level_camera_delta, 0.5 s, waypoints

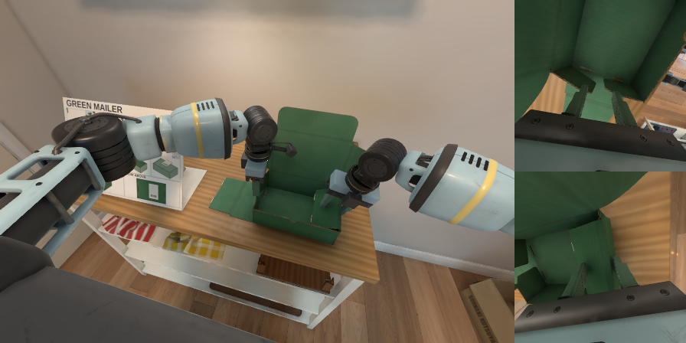R 217 466 340, -17 97 16, 94 21 -27, 47. L 3 451 406, 0 100 0, -19 0 -98, 44. Base. Head 15 44. Camera 532, 0 69 72, 100 0 0

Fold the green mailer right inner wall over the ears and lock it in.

R506538507512506467483 L499512500499501501502
